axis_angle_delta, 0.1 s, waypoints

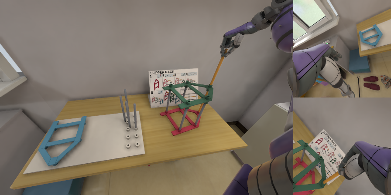R 371 -671 441, 4 0 -100, 100 -4 4, 0, tips 14 41 122, 17 53 124, 7 45 63, -10 43 57. L 295 456 366, 0 0 -100, -100 0 0, 96, tips 15 12 123, 21 -106 124, 4 -106 125, -13 -107 122. Base. Head -34 38. Camera 139 -49 591, 65 -44 -62, -56 -83 0

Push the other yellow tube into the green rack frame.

right position: -0.1 0.2 0.7; gripper: 1.0; thumb: 0.1 -1.3 0.2; index: -0.2 1.2 0.1; middle: 0.0 -0.1 0.6; ring: 0.0 -0.2 0.7
left position: 0.0 0.0 0.0; rotation: 0.63 0.77 0.12 0.2
base: 0.0 0.0 0.0
head: 0.2 -0.1
